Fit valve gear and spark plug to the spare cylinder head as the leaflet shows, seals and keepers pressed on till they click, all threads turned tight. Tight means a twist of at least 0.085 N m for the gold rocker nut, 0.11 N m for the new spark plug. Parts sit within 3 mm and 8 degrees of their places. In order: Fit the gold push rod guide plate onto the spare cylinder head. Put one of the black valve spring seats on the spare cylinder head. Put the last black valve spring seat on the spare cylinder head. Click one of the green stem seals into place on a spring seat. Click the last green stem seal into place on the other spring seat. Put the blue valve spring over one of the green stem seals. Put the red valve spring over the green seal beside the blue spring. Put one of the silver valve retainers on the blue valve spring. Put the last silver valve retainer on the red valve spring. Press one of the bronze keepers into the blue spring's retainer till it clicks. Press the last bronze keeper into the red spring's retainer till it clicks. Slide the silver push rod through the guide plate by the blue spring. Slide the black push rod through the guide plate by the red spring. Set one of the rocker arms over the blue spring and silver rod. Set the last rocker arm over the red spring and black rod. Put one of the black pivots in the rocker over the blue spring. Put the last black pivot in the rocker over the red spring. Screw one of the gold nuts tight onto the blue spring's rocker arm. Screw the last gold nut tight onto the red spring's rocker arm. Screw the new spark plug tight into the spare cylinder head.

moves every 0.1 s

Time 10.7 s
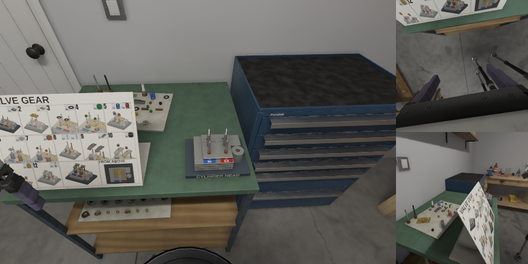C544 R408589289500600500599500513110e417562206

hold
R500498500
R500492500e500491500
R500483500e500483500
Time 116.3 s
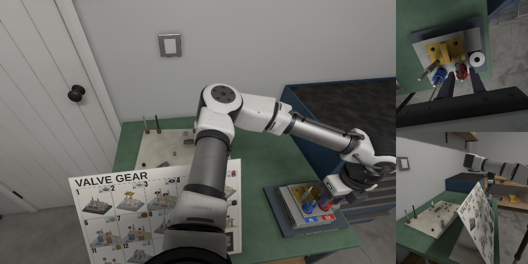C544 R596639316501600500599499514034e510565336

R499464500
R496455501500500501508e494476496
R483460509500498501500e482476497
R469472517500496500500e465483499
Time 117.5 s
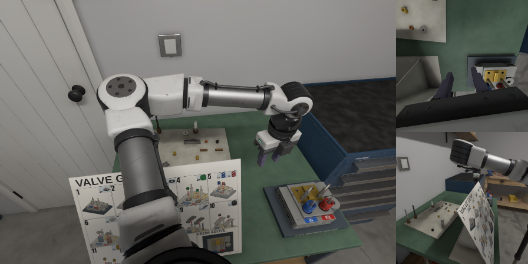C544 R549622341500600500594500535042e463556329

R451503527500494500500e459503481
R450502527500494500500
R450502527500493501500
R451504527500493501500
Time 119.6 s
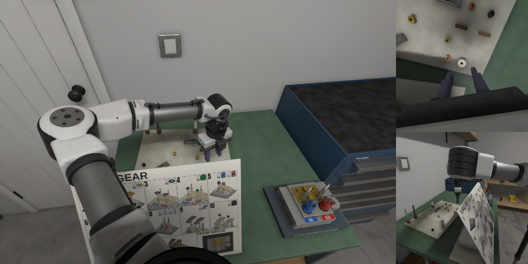C544 R513643362500600500586500550042e438565316

hold
hold
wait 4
R500507500500500500497
R500515499
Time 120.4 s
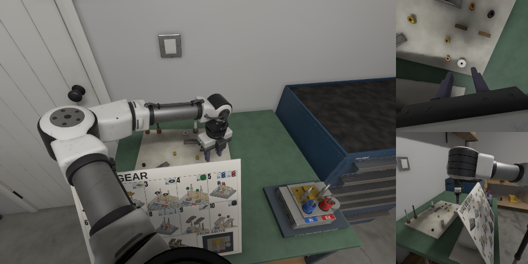C544 R513644362500600500586500550042e438566317

R500522499
R499526500500500500497e500511502
R499528500e502510503
R500527499
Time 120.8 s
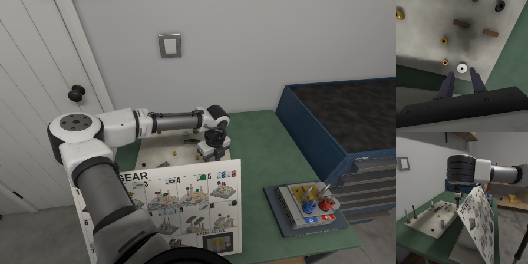C544 R512655362500600500586500550036e438570318

R500522499
R500515500
R500508500
hold
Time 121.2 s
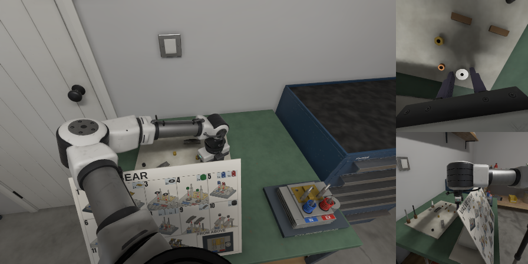C544 R513662361500600500586500551036e439575319

hold
R500499500501500500497
hold
hold
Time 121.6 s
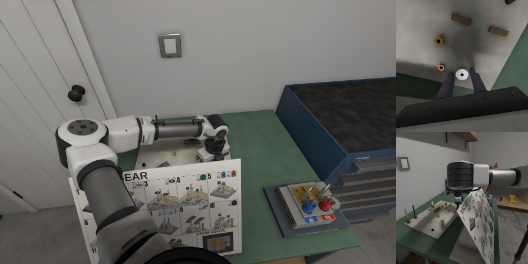C544 R512662361500600501586500551036e439574318

hold
hold
R500500500499500500497
hold
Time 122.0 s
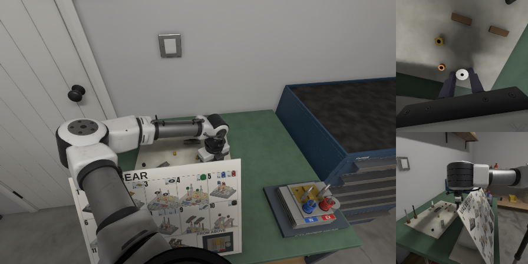C544 R512662361500600500586500551030e439574318

R500500500500500500497
hold
R500500500500500500497
hold
R500500500500500500497
R500500500500500500497
R500500500500500500497
hold
R500500500500500500497
hold
R500499500
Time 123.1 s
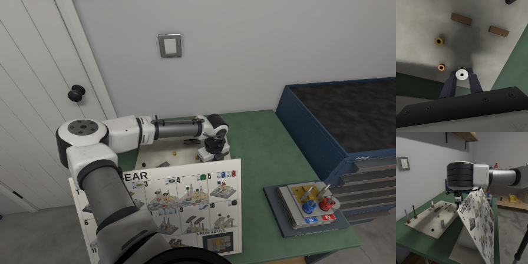C544 R512662361500600500586500551027e439575318

R500491500
R500480500
R500466500e496480495
R500455500e497473494
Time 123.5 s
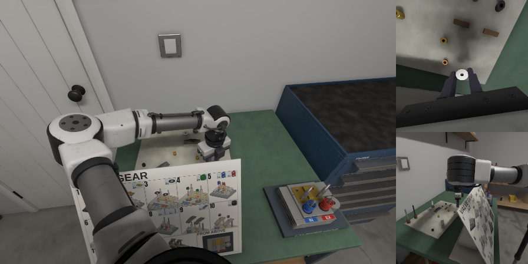C544 R512651361500600500586500550027e438570317

R500448500e497473493
R502446498e499473493
R510449494500501500500e502473495
R519454488500503500500e507476499
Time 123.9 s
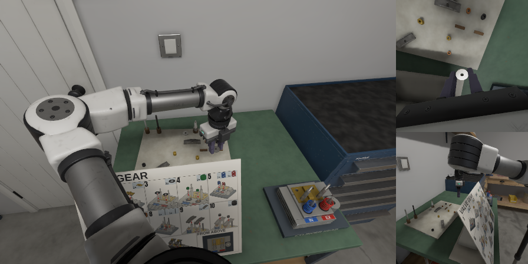C544 R515628360500600501587500549027e438558315

R531468479500505500500e514482506
R540483473499506500500e520489512
R545493470499507500500e524493516
R546498470500508500500e528495518
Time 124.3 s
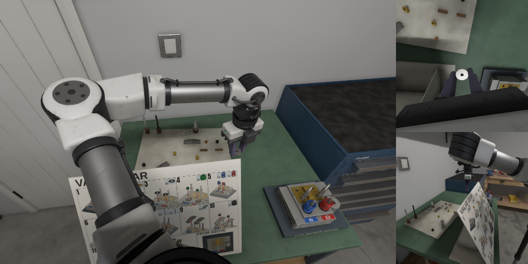C544 R532621348500600500591500541027e446552319

R546499469500508500500e532496519
R546499469500507500500e535498519
R547499469500507499500e537496517
R547499469500507499500
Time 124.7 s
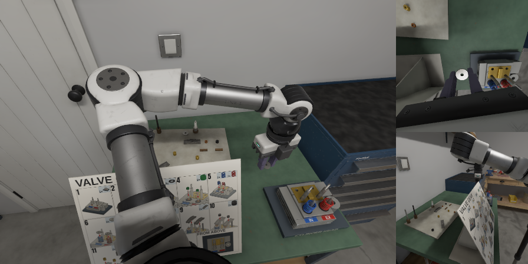C544 R552621334500600501595500531027e461550327

R546498469499507500500
R546498469499508500500
R546499469500508499500e547498510
R545501470500507499500e548497507
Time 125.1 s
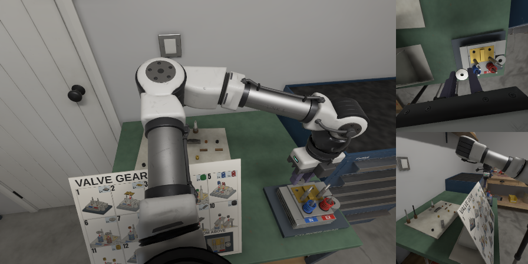C544 R572620321500600500598500519027e481550333

R538510474500506499500
R530519480500505500500
R517521489
R506518497
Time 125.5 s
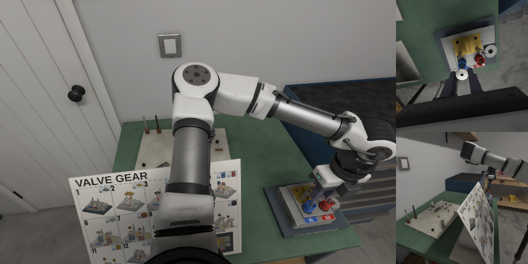C544 R583628314499600500599501514027e497553335

R500511500500500499500
R499506500
hold
hold
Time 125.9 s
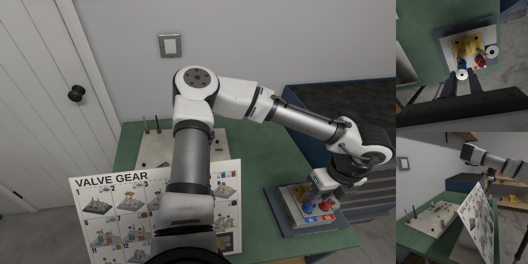C544 R583630314500600500599500514027e497555335

hold
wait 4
R500503500
R500505500499500500500
R500506500
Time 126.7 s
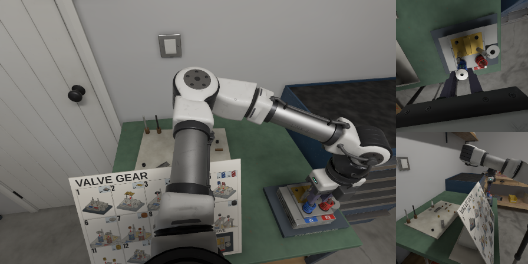C544 R583631314500600499599500514027e497556336

R500505500
R500504500
R500504500
hold
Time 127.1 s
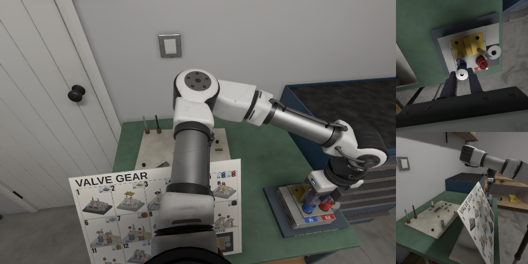C544 R583633314500600499599500514027e497557336

hold
hold
R500504500
R500509500
R500510500e503501500
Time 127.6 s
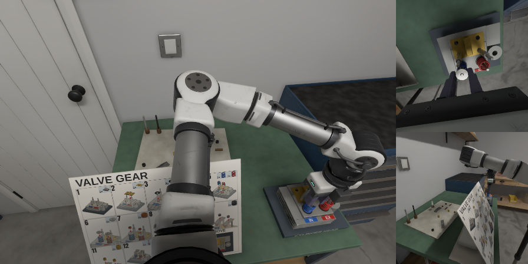C544 R583635314500600499599500514027e497558336

R500508500e502500500
R500506500
R500505500
hold
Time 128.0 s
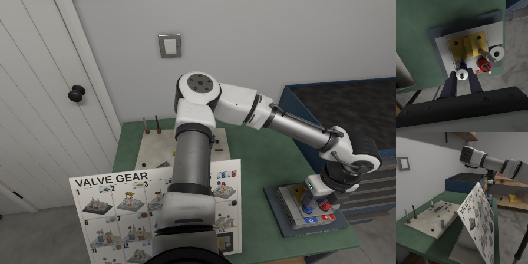C544 R583638314500600499599500514027e498558336

hold
R500503500500500500509
hold
hold
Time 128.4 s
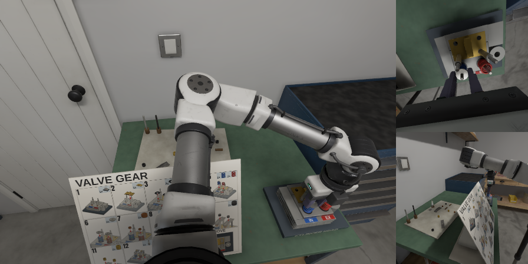C544 R583638314501600499599499514027e498559336

hold
hold
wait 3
R500491500
R499480500
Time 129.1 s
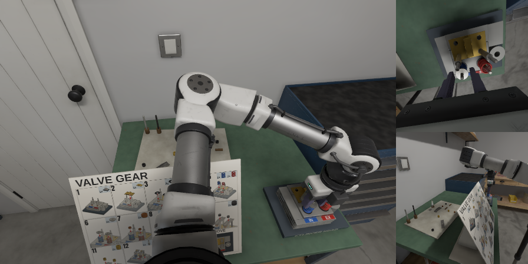C544 R583637314500600499599500514036e497558336

R499467501
R495461504500501500506e491480494
R484469516500502501500
R472485528500504501500
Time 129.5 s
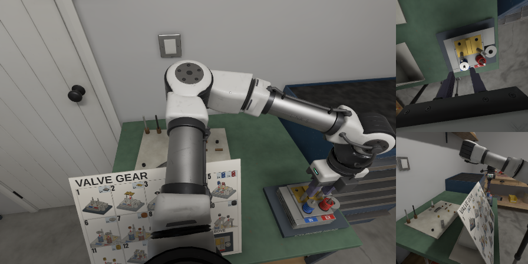C544 R579623317500600500599500512037e492551335

R464499536500505500500
R462507537500506500500e459508496
R462510537500506500500e462507494
R463510537500506500500e465508493
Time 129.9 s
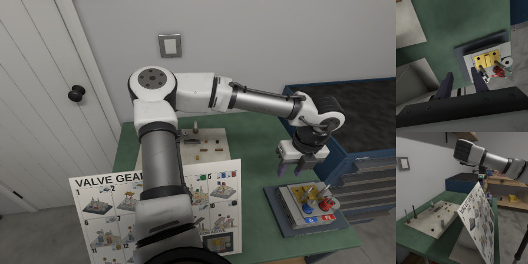C544 R564624332500600499600500504042e474554333

R463510537500505501500e466508492
R462511537500505501500e471510492
R462511537500506500500e471510491
R462510537501506500500
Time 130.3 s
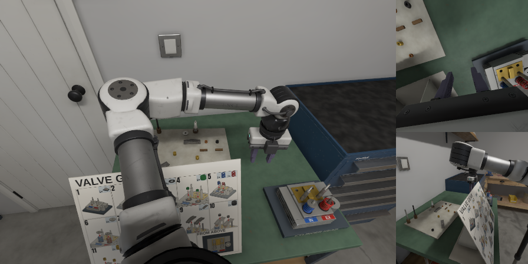C544 R548629349500600499600499495042e460559329

R462509537501505501500
R463510536500505501500
R463510536500506500500e483508492
R462510537501506500500e484507492
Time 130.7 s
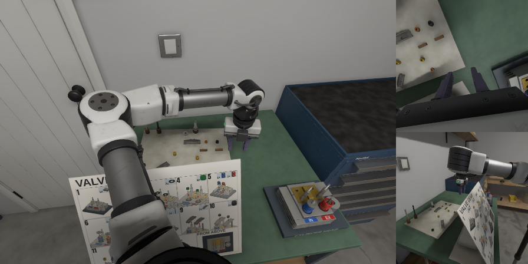C544 R532633364500600499599500487042e451563325

R462510537501505500500e489508495
R463510537500505501500e491509496
R463510536500506500500e493509497
R462510536501506500500
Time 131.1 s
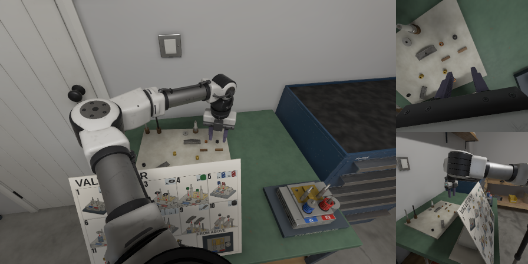C544 R515637381500600499598499478042e447567324

R462510537501505500500
R463510537501505501500
R463510537500506501500e505510504
R464509536500506500500e508508506
